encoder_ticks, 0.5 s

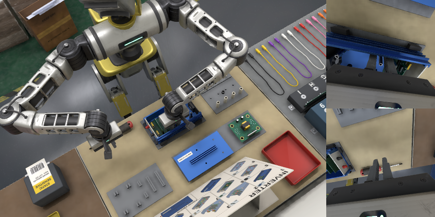R joints 91 64 -84 122 -86 96 -125, 368 -250 120, 0 0 -100, 5 -100 0, 11. L joints 87 18 -99 103 -95 81 -92, 379 12 23, 0 0 -100, 4 -100 0, 19. Torso joints 341. Base. Camera 835 -209 1155, -43 17 -89, 48 87 -7
3084,2778,1092,3431,1070,3135,624,11,3038,2250,927,3218,971,2974,1003,19,341,0,0,2048

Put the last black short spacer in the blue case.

3084,2778,1092,3431,1070,3136,625,11,3094,2268,978,3245,1036,3027,1021,19,341,0,0,2048
